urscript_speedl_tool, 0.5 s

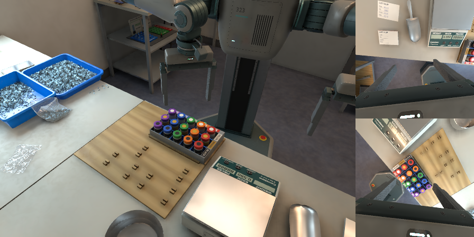R 30 468 620, 0 100 0, -98 0 -17, 128. L 420 452 434, 0 100 0, -93 0 36, 128. Base. Camera 689, 0 67 75, 100 0 0

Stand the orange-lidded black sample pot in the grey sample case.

halt
